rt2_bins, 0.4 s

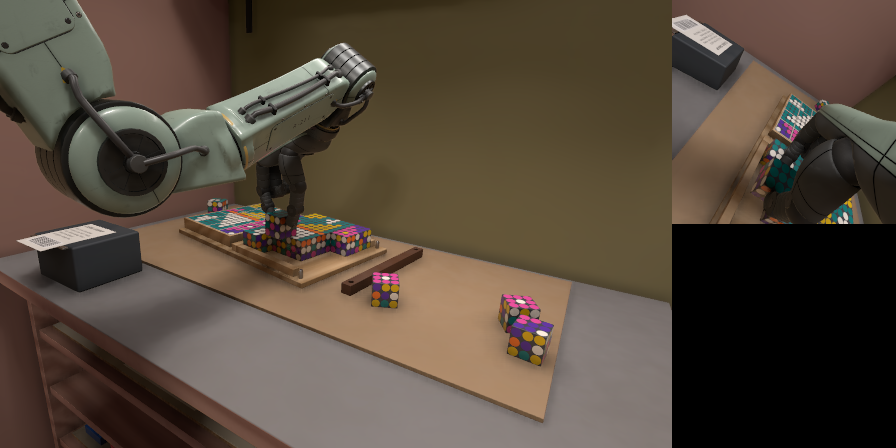R 574 -115 107, 0 0 -100, 48 88 0, 21, tips 20 28 149, 21 82 150, 8 54 76, -13 51 67. Base. Camera -70 -377 296, 93 23 -28, 25 -97 4

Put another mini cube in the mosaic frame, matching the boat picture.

0 129 129 124 128 128 132 242 128 128 128 128 128 128 128 128 128 128 128 128 128 128 128
